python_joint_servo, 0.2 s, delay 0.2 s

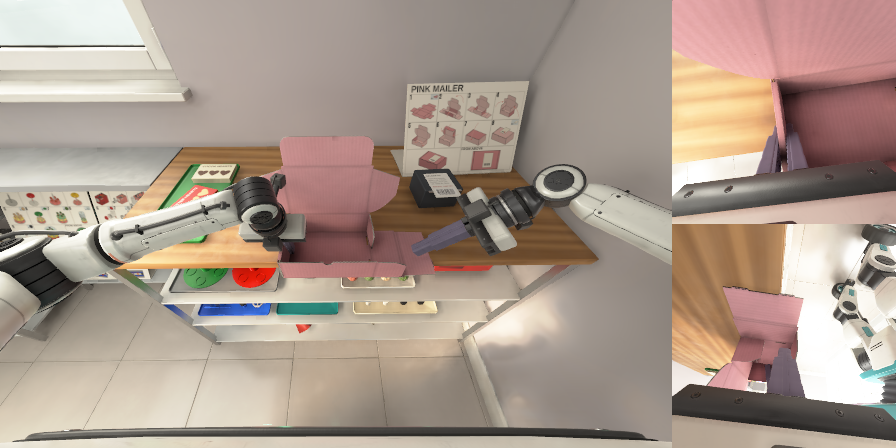R joints 57 64 -65 98 117 -66 111, 450 -191 935, 1 71 -70, -100 0 -1, 0. L joints 63 34 -76 106 52 -88 69, 499 128 868, 31 0 -95, 1 -100 0, 9. Torso joints 389. Base. Head 0 48. Camera 148 0 1356, 67 0 -74, 0 -100 0
right.servo_j([0.997, 1.120, -1.135, 1.710, 2.045, -1.147, 1.934])
right.gripper.move(0.000)
left.servo_j([1.107, 0.598, -1.329, 1.855, 0.901, -1.528, 1.197])
left.gripper.move(0.009)
torso.move(0.389)
base.move(0.000, 0.000, 0.000)
head.move(-0.001, 0.839)

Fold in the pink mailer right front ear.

right.servo_j([0.934, 1.238, -1.127, 1.887, 2.053, -1.081, 1.959])
left.servo_j([1.105, 0.594, -1.331, 1.847, 0.905, -1.526, 1.194])
left.gripper.move(0.000)
head.move(-0.002, 0.837)
